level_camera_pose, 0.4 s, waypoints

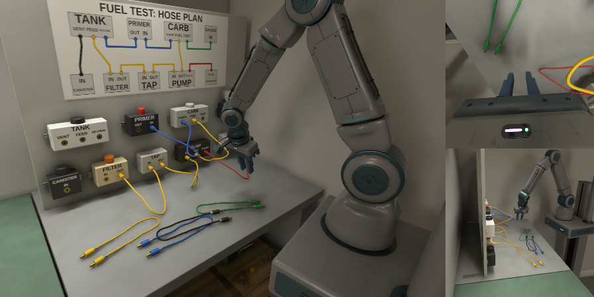R 101 399 827, 28 93 26, -67 -1 74, 25. Camera 509, 2 37 93, 100 -4 0
R525600457528593526433499574025

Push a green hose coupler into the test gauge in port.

R526605437536593509477500597025
